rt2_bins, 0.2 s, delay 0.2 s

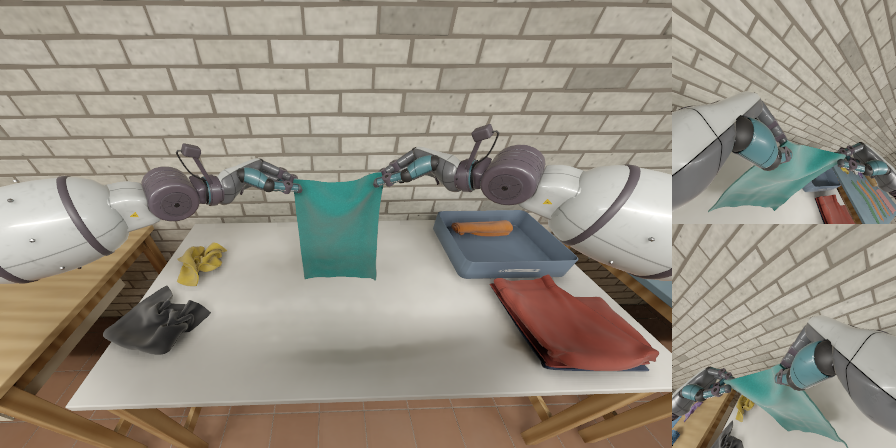R 691 -109 1234, 6 90 -44, 100 -5 2, 0, tips 23 48 155, 25 69 156, 9 55 81. L 693 99 1216, 3 -95 -31, -100 -3 2, 0, tips 22 -48 153, 24 -70 155, 9 -56 81. Base. Head 0 38. Camera 176 0 1501, 79 0 -62, 0 -100 0

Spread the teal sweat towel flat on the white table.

0 128 127 125 132 130 127 255 128 128 128 128 128 128 128 128 128 128 129 128 133 126 129 255 128 128 128 128 128 128 128 128 128 128 128 128 128 128
